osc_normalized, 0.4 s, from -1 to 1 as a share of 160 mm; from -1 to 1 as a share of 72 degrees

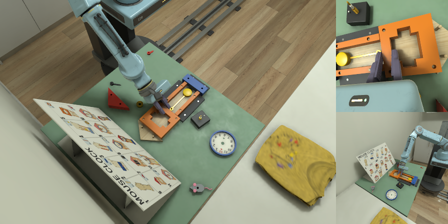R 622 -360 788, 73 0 -68, 0 -100 0, 20. Base. Camera 917 -676 1610, -30 35 -89, 74 67 1

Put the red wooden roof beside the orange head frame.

[-0.001, -0.011, 0.010, 0.005, -0.004, 0.000, 0.05, 0.000, 0.000, 0.000]
